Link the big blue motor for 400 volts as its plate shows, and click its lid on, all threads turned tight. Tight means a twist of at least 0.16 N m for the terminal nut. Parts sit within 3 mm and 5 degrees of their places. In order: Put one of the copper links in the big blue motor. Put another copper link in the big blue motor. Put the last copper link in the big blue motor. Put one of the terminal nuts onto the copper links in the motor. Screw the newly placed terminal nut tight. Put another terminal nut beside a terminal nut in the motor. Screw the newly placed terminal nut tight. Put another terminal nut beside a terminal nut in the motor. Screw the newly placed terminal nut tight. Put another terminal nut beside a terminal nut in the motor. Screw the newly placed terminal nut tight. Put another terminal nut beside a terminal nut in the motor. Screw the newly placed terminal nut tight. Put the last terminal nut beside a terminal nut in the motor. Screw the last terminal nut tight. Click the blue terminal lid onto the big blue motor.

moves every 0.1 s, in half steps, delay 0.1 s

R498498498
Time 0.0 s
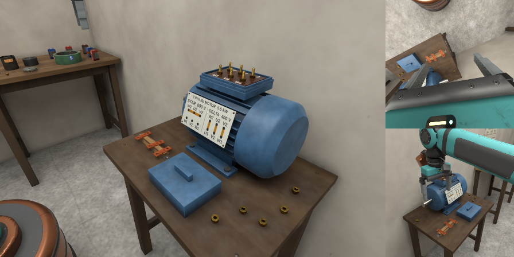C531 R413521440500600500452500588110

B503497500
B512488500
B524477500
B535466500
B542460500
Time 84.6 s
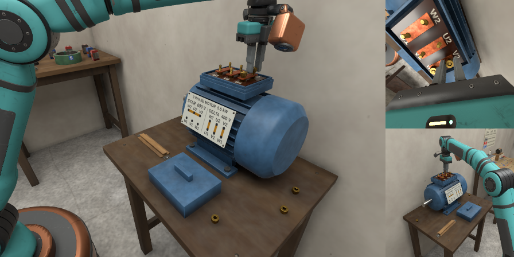C531 R544548407500600500595500531018

R498496502500648500500
R498496502500646500500
R500496502500646500500
R500496502500632500500
R500496502500558500500
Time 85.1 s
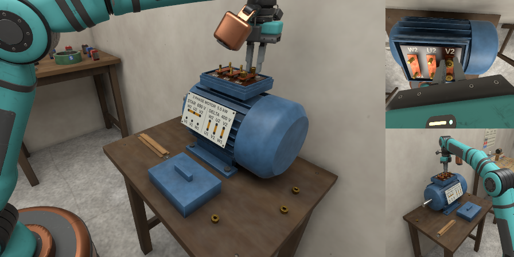C531 R544548407500600500577500436018

R500496502500470500510
R500496502500396498500
R500496502500362498500
R498498502500354500500
R496496501500352500500
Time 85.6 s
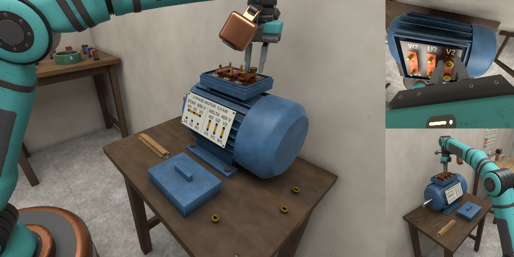C531 R545548407500600500593500463028

R498498502500354500500
R498498500500352500500
R496498499500354498500
R496498499500354498500
R496496501500354498500
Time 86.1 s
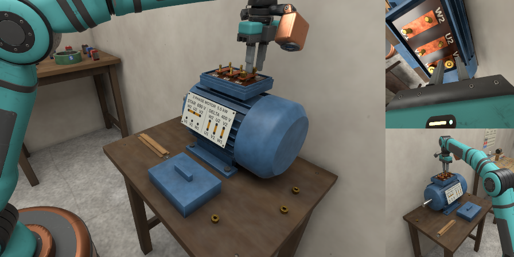C531 R545548407500600500581500559028

R498496502500354500500
R498496502500352500500
R498498500500360500500
R498498500500398498500
R498496500500442498500
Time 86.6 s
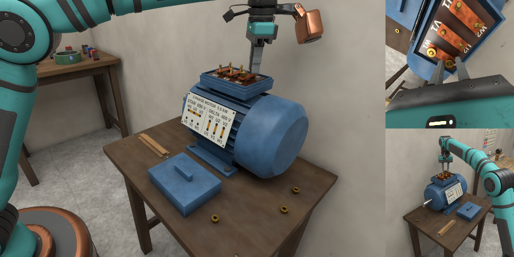C531 R545548408500600500494500600028

hold
hold
hold
hold
R496498499500546500472
R496498499500590500500
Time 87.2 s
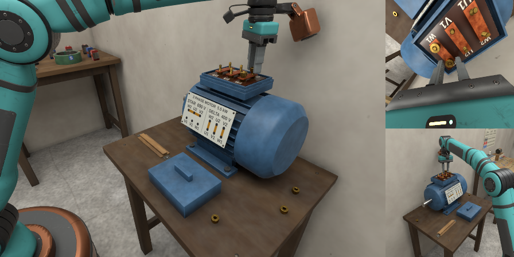C531 R545548407500600500478500598028

R496498501500630500500
R496498501500642500500
R498498502500646500500
R498498502500646500500
R498498502500648500500
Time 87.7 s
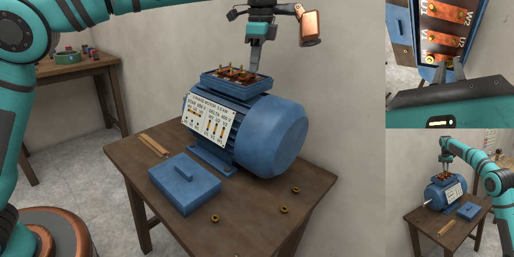C531 R545548407500600500552500586018

R498498502500648500500
R498498502500648500500
R498498502500646500500
R498498502500646500500
R498498502502646500500
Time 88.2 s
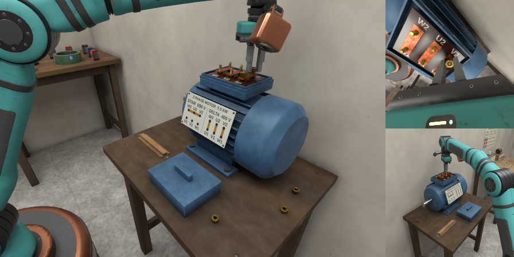C531 R544548407500600500600500501018

R500498502502646500500
R500498502500632500500
R500498502500558500500
R500498502500470498510
R500498502502398498500
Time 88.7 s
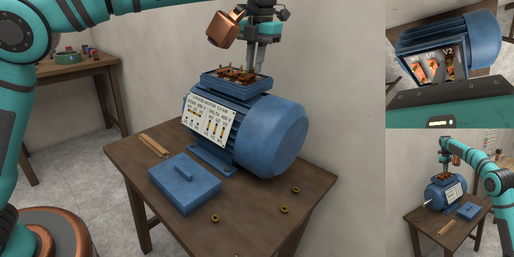C531 R544548407500600499562500422018

R500498502500364498500
R498496502500354500500
R496496501500352500500
R496496501500352500500
R496498499500352500500
